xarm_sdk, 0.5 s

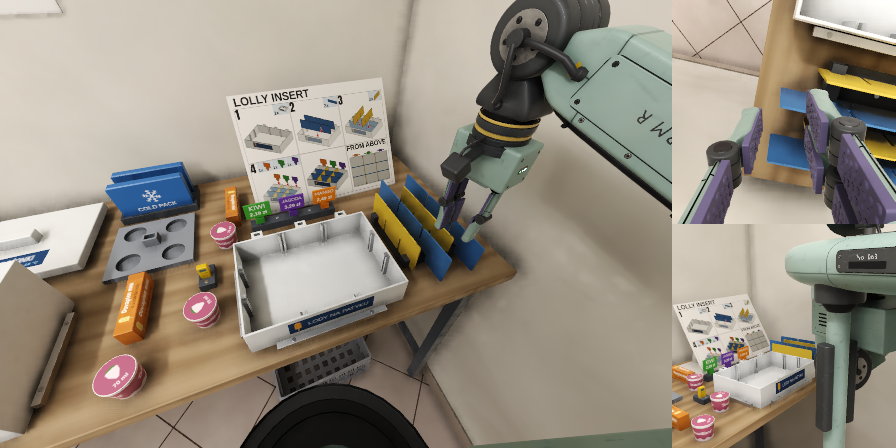R 535 -204 188, 0 0 -100, 85 53 0, 30. Base. Head -1 44. Camera 238 -1 476, 72 -1 -70, -2 -100 0
arm.set_servo_cartesian([534.6, -203.9, 188.2, -180.0, -0.1, 122.0])
arm.set_gripper_position(211)
base.move(0.0, 0.0, 0.0)
head.move(-0.9, 44.0)

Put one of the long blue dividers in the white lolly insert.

arm.set_servo_cartesian([581.2, -194.0, 170.7, -180.1, -0.1, 88.7])
arm.set_gripper_position(167)
head.move(-1.0, 43.9)
